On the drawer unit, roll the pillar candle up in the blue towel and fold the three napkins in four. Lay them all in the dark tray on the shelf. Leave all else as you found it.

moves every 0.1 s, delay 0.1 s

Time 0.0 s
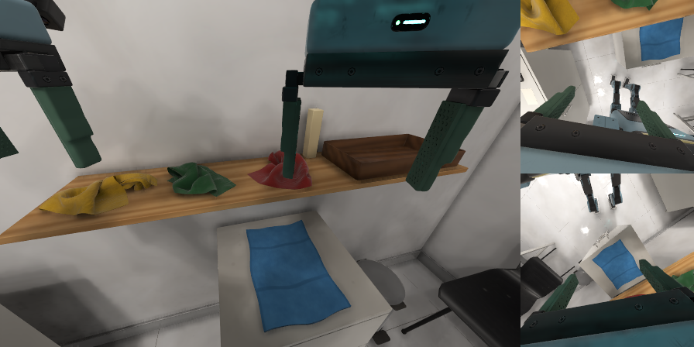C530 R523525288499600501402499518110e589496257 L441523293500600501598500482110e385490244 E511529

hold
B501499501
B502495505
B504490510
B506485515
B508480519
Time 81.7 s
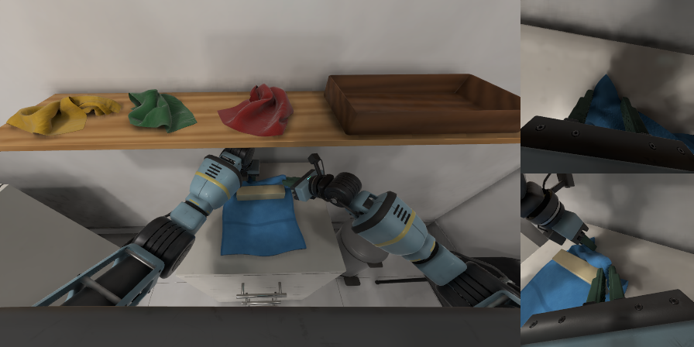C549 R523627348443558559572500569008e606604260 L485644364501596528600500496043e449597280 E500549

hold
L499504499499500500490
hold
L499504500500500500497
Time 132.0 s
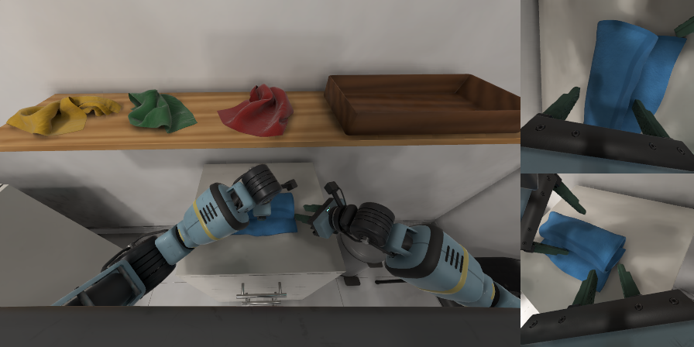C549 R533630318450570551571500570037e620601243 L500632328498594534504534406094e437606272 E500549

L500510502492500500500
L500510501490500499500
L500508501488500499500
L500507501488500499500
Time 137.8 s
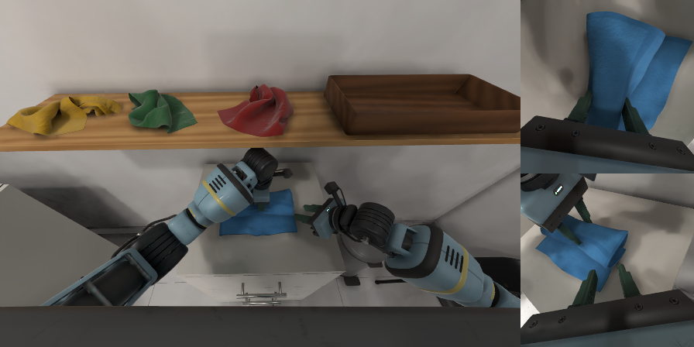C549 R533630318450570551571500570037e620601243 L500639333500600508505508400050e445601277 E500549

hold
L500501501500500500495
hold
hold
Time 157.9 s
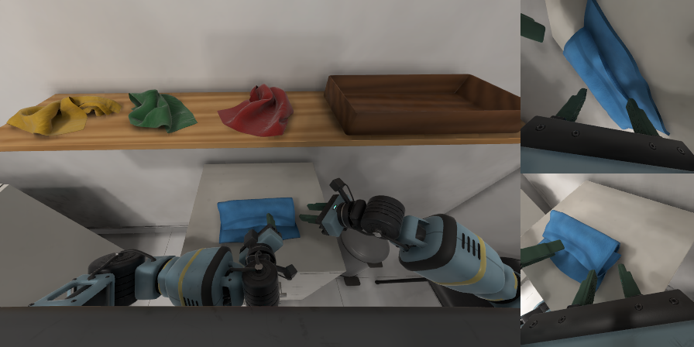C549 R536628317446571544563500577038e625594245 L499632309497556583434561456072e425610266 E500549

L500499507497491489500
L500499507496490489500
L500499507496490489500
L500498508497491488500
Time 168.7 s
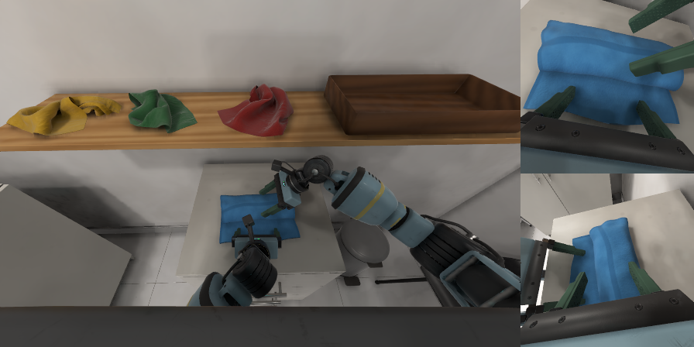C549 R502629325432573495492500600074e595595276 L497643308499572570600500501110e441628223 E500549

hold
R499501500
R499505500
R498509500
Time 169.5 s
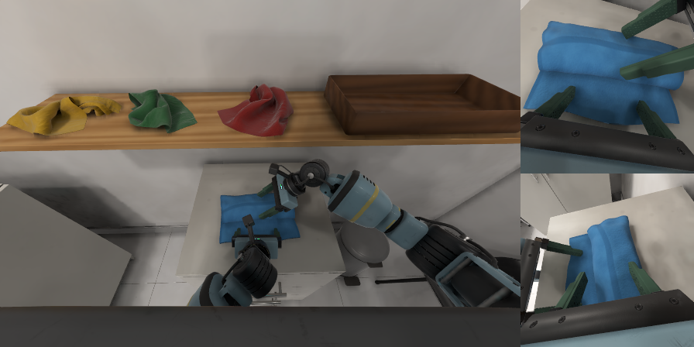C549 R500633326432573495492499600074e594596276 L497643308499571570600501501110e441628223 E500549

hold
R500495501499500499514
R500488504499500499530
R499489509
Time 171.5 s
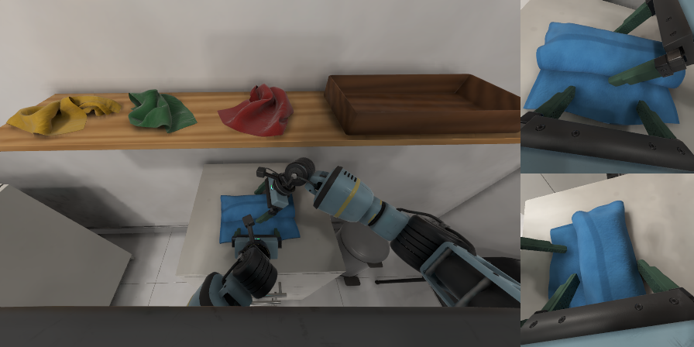C549 R498641329444583496492499600104e586594281 L497643307499571570600501501110e441628223 E500549

hold
R500500499500500500495
R500501498
R500501498500500500495
R500500498
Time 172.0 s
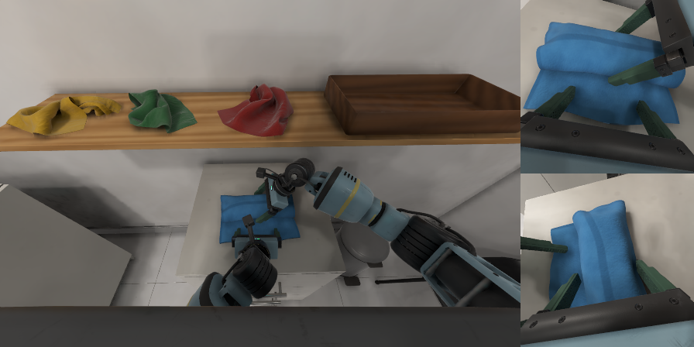C549 R497641329444583496492499600094e586595281 L497643307499571570600501501110e441628223 E500549

R500500498500500500495
R500501498
R500501497499500500495
R500500497
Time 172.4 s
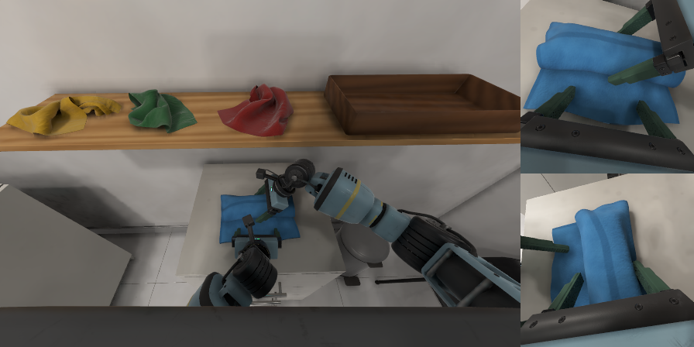C549 R497641328444583496492499600084e587595280 L497643307499571570600501501110e441628223 E500549

R500500497500500500495
hold
R500500498500500500495
R500500497
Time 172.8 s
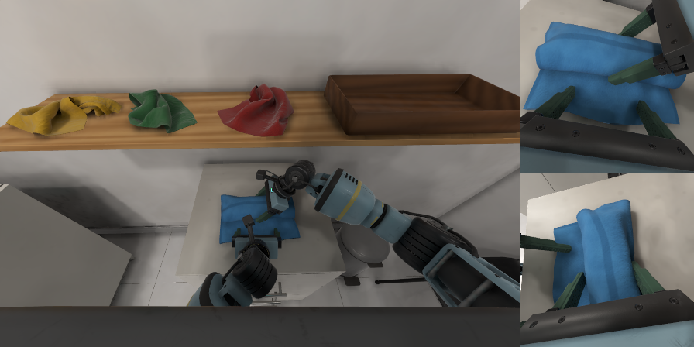C549 R498641327444583496492500600075e587595280 L497643307499571570600501501110e441628223 E500549

R500501498500500500495
hold
R500500500500500500495
hold
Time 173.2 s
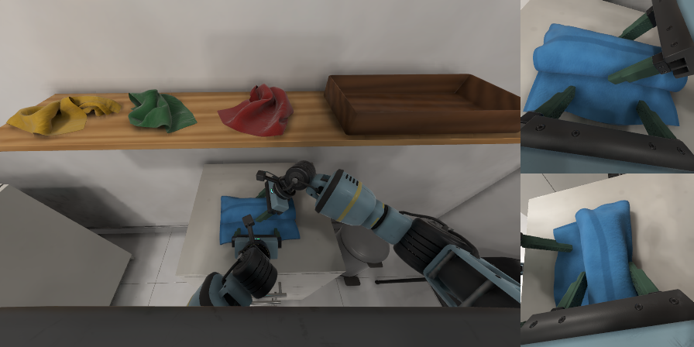C549 R498641326444583496492499600065e588595279 L497643307499571570600501501110e441628223 E500549

R500500500500500500495
hold
R500500500500500500495
hold
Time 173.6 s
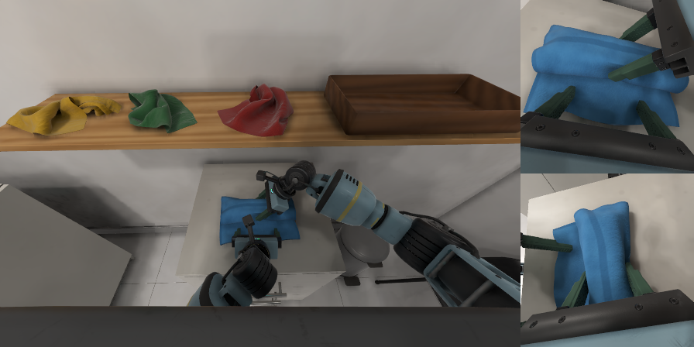C549 R498641326444583496492499600055e588595279 L497643307499571570600501501110e441628223 E500549

R500500500500500500495
hold
R500500500500500500495
hold
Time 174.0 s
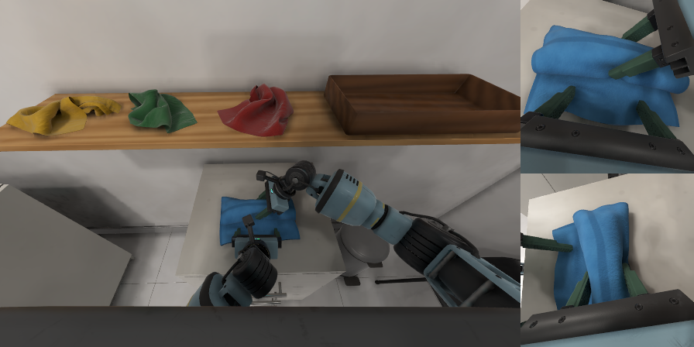C549 R498641326444583496493499600047e588595279 L497643307499571570600501501110e441628223 E500549

R500501500500500500495
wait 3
R500500501500500500495
hold
hold
R500498501
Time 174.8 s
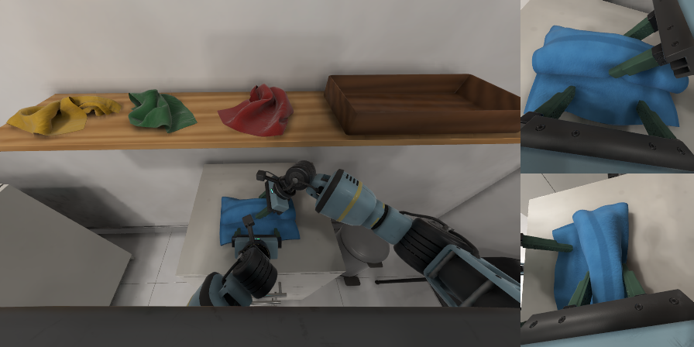C549 R498641326444583496493500600046e588595279 L497643308499571570600501501110e441628223 E500549

R500495503
R500496506
R499498508
R499499509
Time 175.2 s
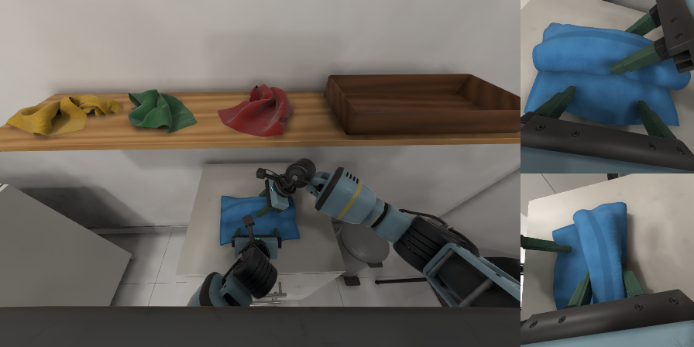C549 R498640328444583496493499600046e587594280 L497643307499571570600501501110e441628223 E500549

R500498510
R501498510
R501499510
R500500509
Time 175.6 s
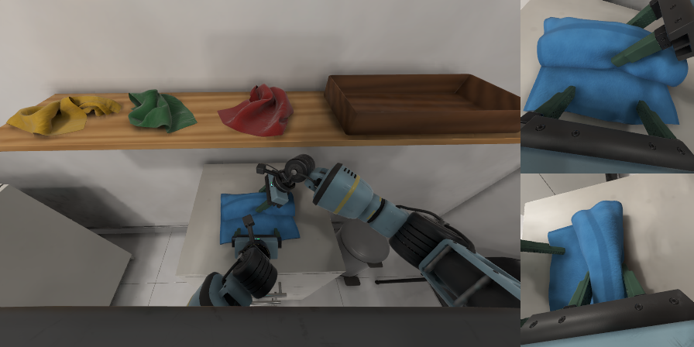C549 R498639332444583496493500600045e585593282 L497643307499571570600501501110e441628223 E500549

R499500508
R500500506
hold
hold
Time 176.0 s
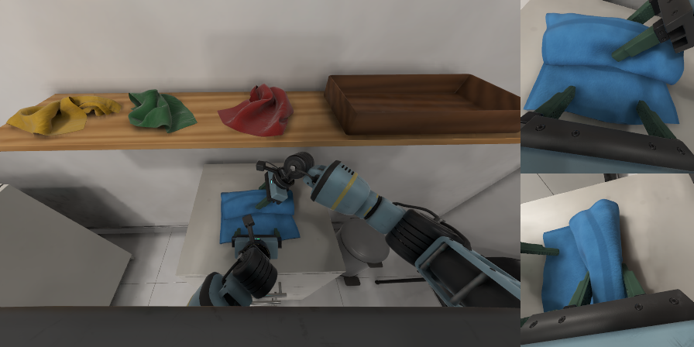C549 R498639335444583496493499600045e583593283 L497643307499571570600501501110e441628223 E500549

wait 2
R500500503
R500501506
R500502505
R500503502
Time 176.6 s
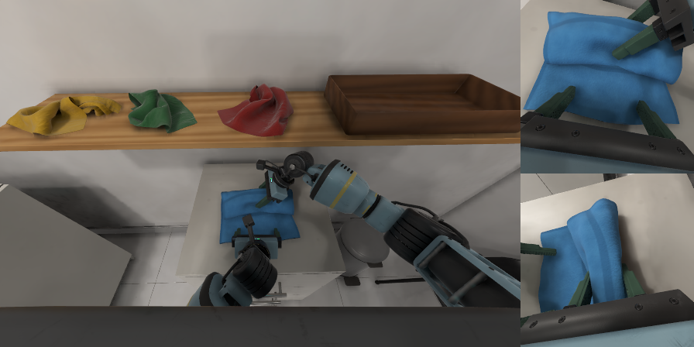C549 R498640336444583496493499600045e582592283 L497643307499571570600501501110e441628223 E500549

R500502500
R500501500
hold
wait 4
R500500500500500500538
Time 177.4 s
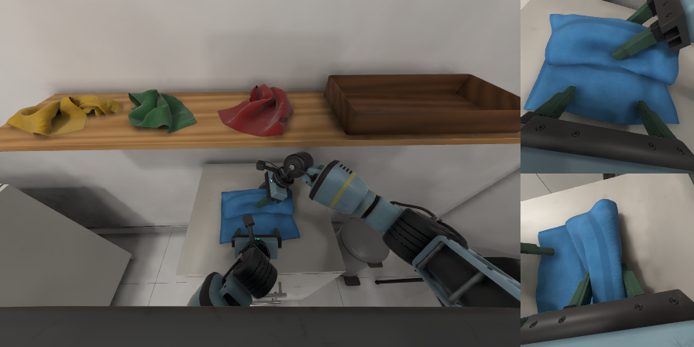C549 R498641336444583496493499600045e582592283 L497643307499571570600501501110e441628223 E500549

hold
hold
hold
hold
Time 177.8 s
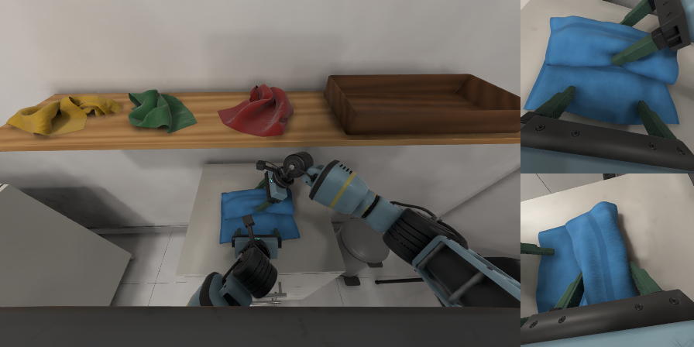C549 R497641336444583496493499600082e582592283 L497643307499571570600501501110e441628223 E500549

hold
R500499500500500501503
R504492500499500504500 L500500500
R508484500499500508503 L500498500
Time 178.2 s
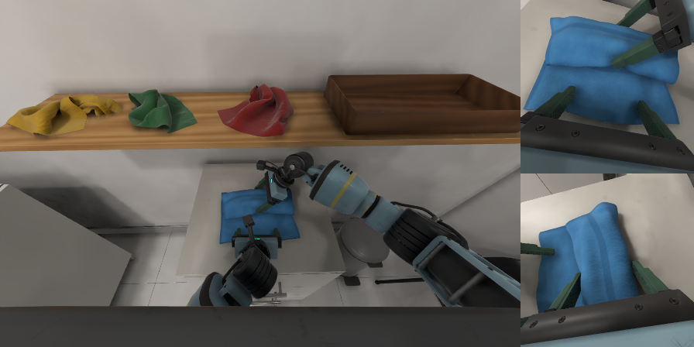C549 R498640336443582496493500600086e582592283 L497643307499572570600501501110e441628223 E500549

R510480499499500511500 L500496500e499500504
R510480499499500511500 L500494500
R510480499499500511500 L500493500
R512481498500500511500 L500493501
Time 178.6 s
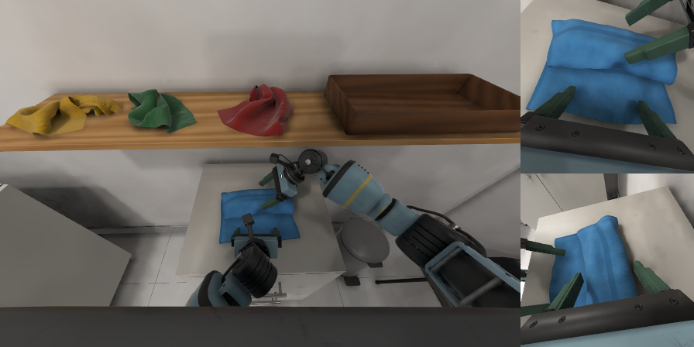C549 R502630336430571495493500600089e590593280 L497641307499572569600500501110e441628224 E500549

R522488496500505507500 L501490503498499500500
R531494494500510503495 L502486506496499500500
R536497492500512501500 L503483508496499500500
R537498492500512501496 L503484508496499500500
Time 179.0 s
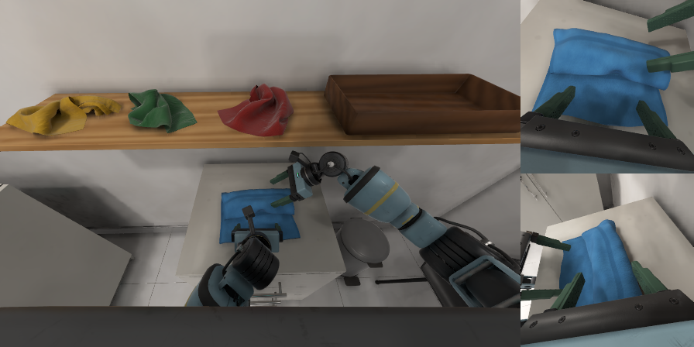C549 R512627334425566502502499600084e599595274 L497636309499574567600500502110e444627227 E500549

R537498492500512502500 L502484508495499500500
R537497493500513502496 L502484507495499500500
R537498492499513501500 L502484508495499500500
R534498493499511501500 L502485509496499500500
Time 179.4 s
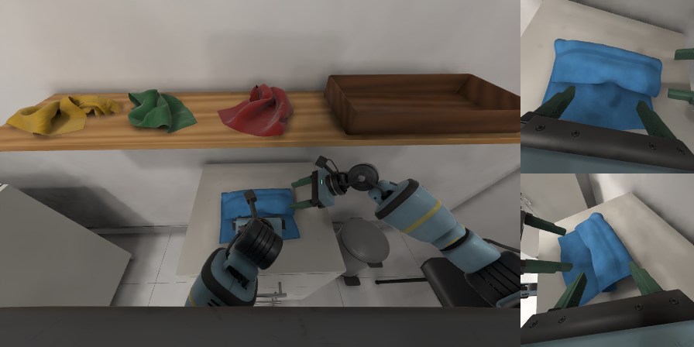C549 R529625331426565517522499598076e615594262 L498629312498579562600500503110e450626233 E500549

R521499496500507501500 L501489517498499500500
L500493525499499500500e505492521
R500500500 L499495529
L500495527
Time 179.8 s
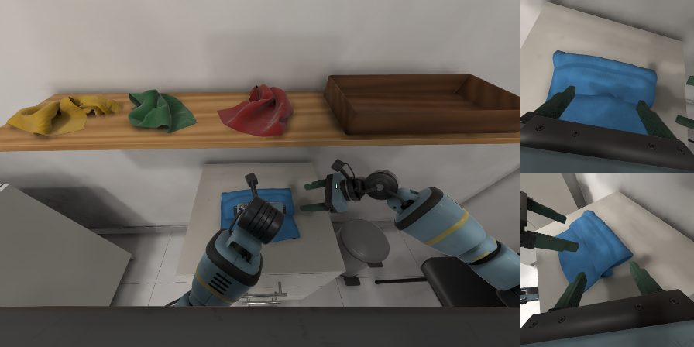C549 R536625329427564523530500595076e622592255 L499625321497581559600500505110e455623241 E500549

L501498516
L500499505
hold
hold
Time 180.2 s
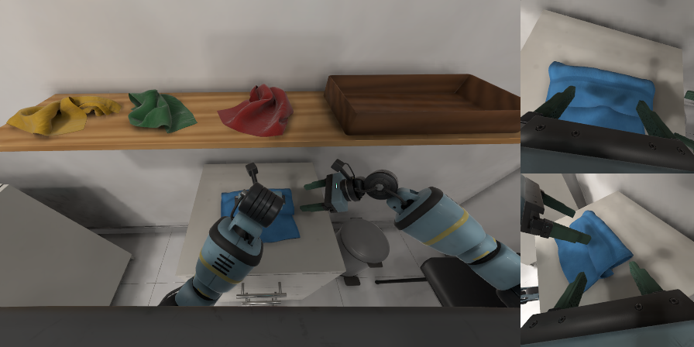C549 R536625329427564523530500595076e622591255 L499624327497581559600500505110e456620246 E500549

L500501500500506504500
L500501500500512508500
L500501500499514510500
L501500501499514510500
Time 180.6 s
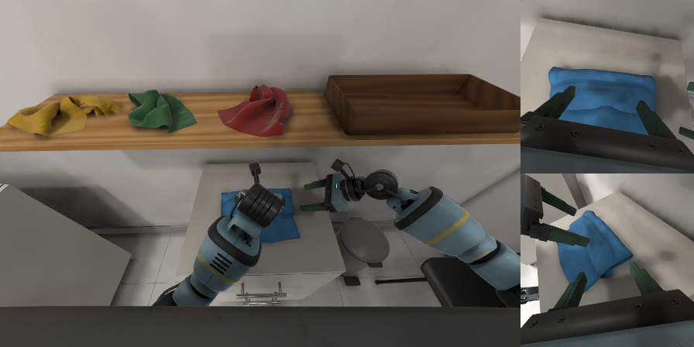C549 R536625329427564523530500595076e622591255 L499624327497581559599508493110e454620248 E500549

L501500501499514510500
L501501500499514510500
L500501500499514510500
L500501500499514509500
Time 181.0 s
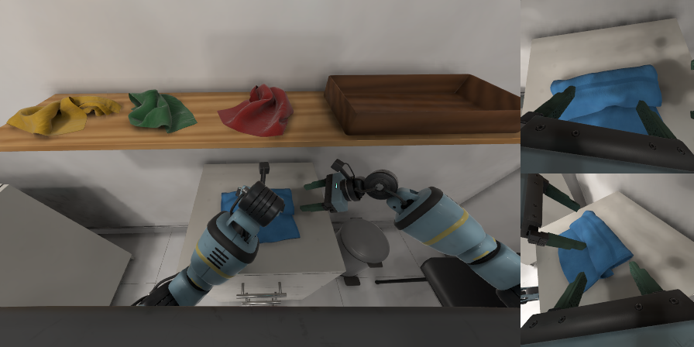C549 R536625329427564523530500595076e622591255 L499624327497582558594522473110e451619252 E500549

L500500501499514509500
L501501500499514510500
L501501500499514510500
L500500501499514510500
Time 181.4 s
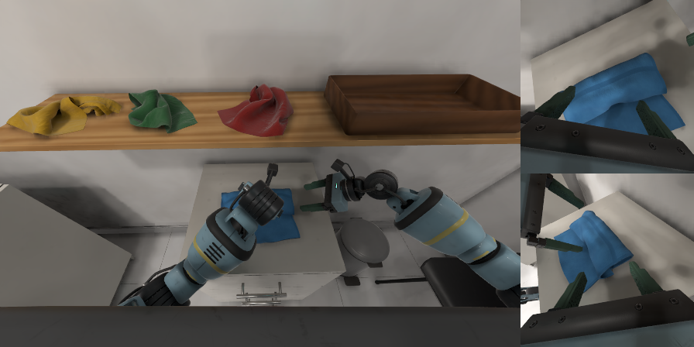C549 R536625329427564523530500595076e622592255 L499625327498582557580536451110e446617257 E500549

L500501500499514510500
L501501500499514509500
L501501500499514509500
L500500501500514510500
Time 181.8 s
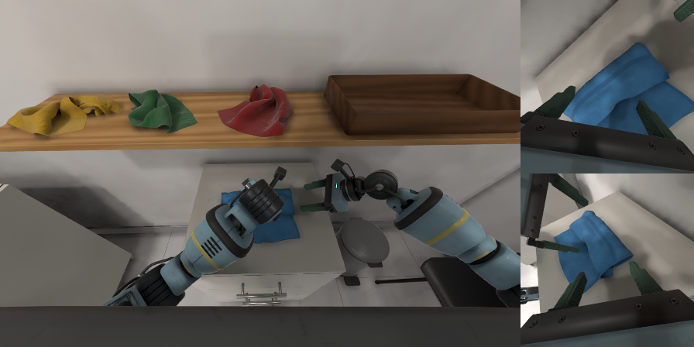C549 R536625329427564523530500595076e622592255 L499625327498583556564544437110e443616260 E500549

L500500501500514510500e490493512
L500501500499514509500
L500501500499514509500
L501500500499514510500
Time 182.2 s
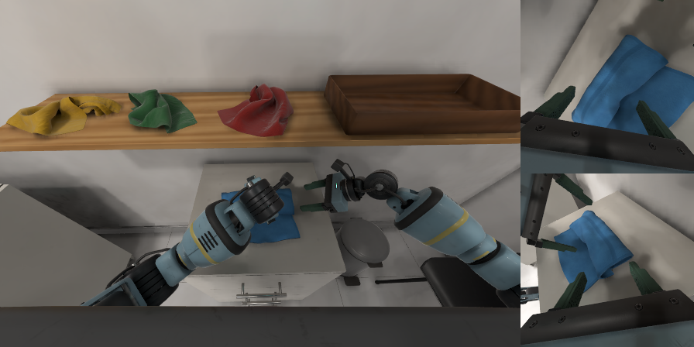C549 R536625329427564523530500595076e622591255 L499625327498583556542551425110e440613264 E500549

L501500500499514510500
L500500501499514510500
L500501501499514510500
L500503502499513509500
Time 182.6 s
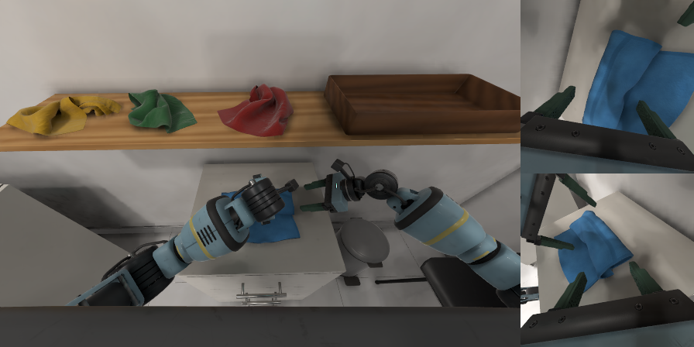C549 R536625329427564523530500595076e622591255 L500625328497584555517555418110e437610268 E500549

L501513507498508505500
L501523512498502501500
L501526511496500500500
L501522507494500499495
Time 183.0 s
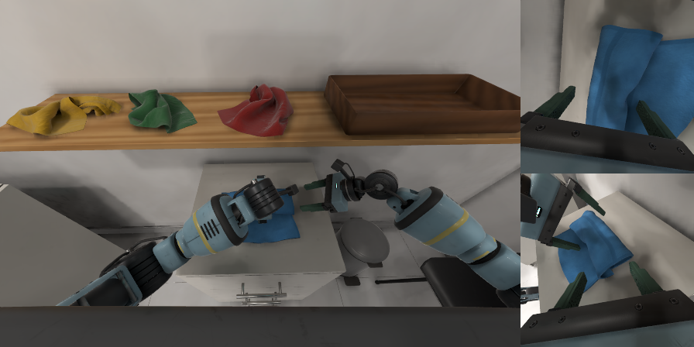C549 R536625329427564523530500595076e622591255 L500632331496585553505553415110e436609270 E500549

L501515503492500499500
L500509501490500499495
L500505500490500499500
L500505499491500500500
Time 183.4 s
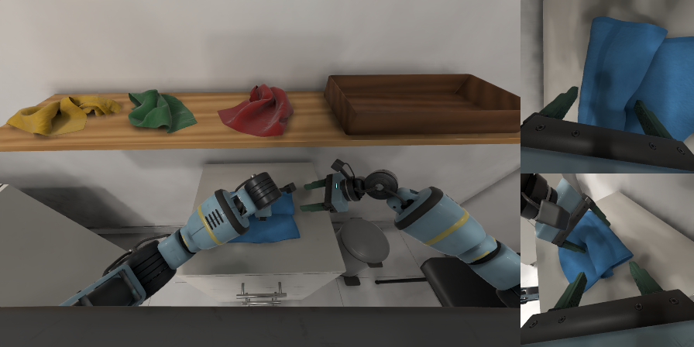C549 R536625329427564523530500595076e622591255 L500638332498591541506541409101e438608270 E500549

L500504499494500500500
L500501500498500500497
hold
L500500500500500500500
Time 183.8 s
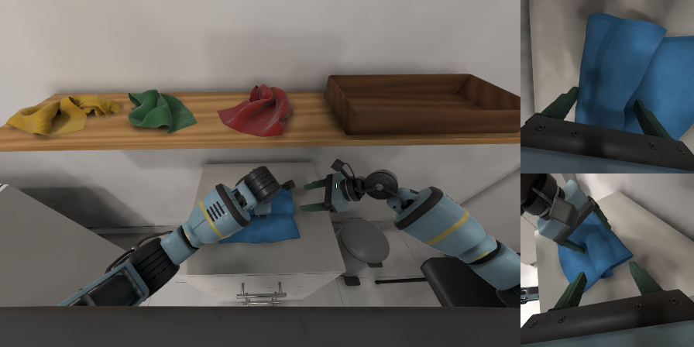C549 R536625329427564523530500595076e622591255 L500639332498594535506535406098e440607271 E500549

L500500500500500500495
L500500499499500500500
L500501497498500500495
L500502498496500500500
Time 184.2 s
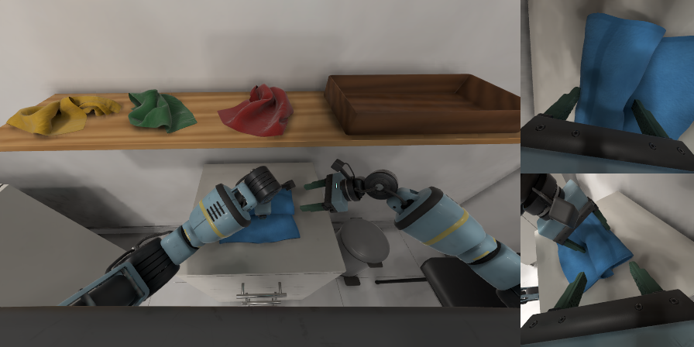C549 R536625329427564523530500595076e622591255 L500639332498594533506533406088e440607271 E500549

L500503498494500499496
L500503499493500499500
L500504498492500500495
L500503499493500500500
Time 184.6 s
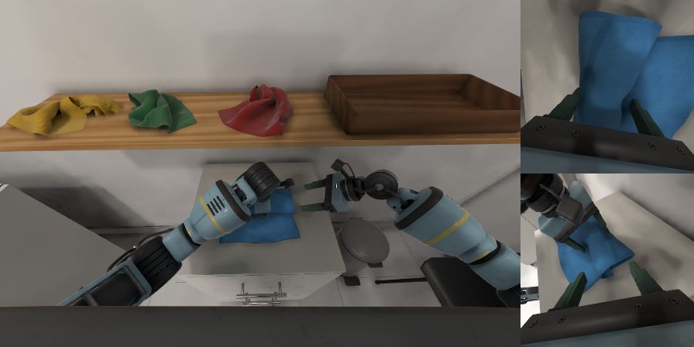C549 R536625329427564523530500595076e622591255 L500640331499597525506525403079e441607272 E500549

L500502499493500500495
L500502499493500499500
L500502500493500499500
hold
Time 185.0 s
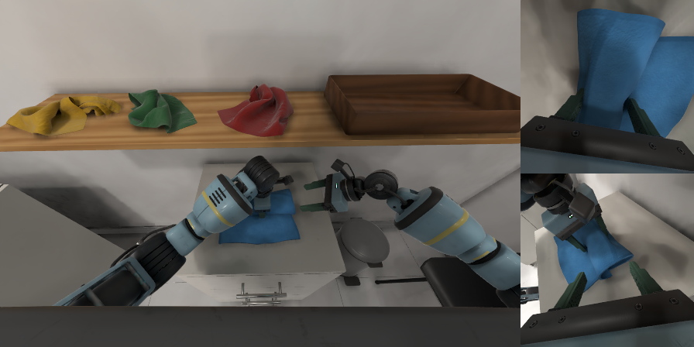C549 R536625329427564523530500595076e622591255 L500642331499599513506513401074e444604274 E500549

hold
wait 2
L500500502500500500495
L500499504
L500498505
